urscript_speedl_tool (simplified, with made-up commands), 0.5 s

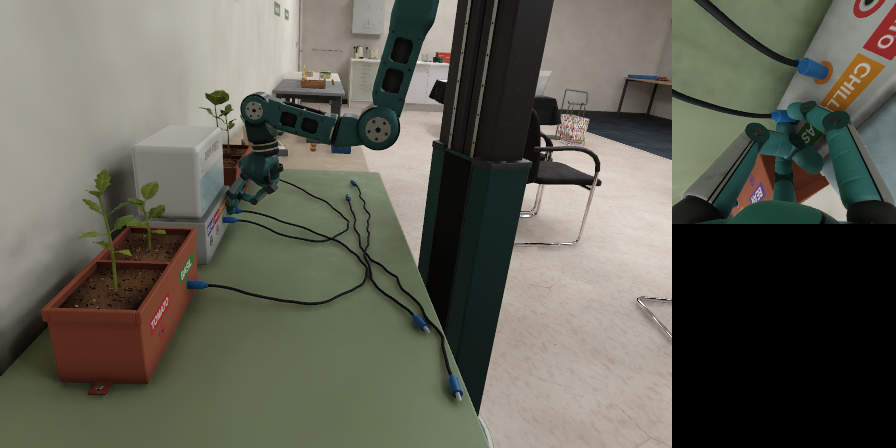R -217 388 1045, -50 86 3, -86 -50 7, 21, tips 0 29 103, 11 7 153, -12 7 152. Base. Camera 434, 2 37 93, 100 -5 0

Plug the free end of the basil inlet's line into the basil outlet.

speedl(in_tool([-0.002, -0.014, -0.011, 0.00, 0.00, 0.00]), a=5)
rq_move(245)
set_thumb([0.000, 0.000, 0.000])
set_index([0.000, 0.000, 0.000])
set_middle([0.000, 0.000, 0.000])
set_base([0.000, 0.000, 0.000])
